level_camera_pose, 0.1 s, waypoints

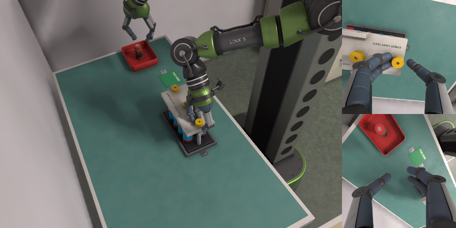R -149 657 932, 0 100 0, 99 0 -12, 34, tips 0 -26 145, 12 25 147, -12 25 147. L 46 725 575, 0 100 0, 48 0 -88, 33, tips 0 25 145, 12 -24 147, -12 -25 147. Base. Camera 1557, -4 76 64, 100 6 0
R463664483500600500599500488034t500500500i500500500m500500500 L512681394500600500548500412033t500500500i500500500m500500500 B500500500

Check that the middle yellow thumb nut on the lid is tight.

R463664483500600500599500489034 L512679394500600499549499413034t500501500i500498500m500499500
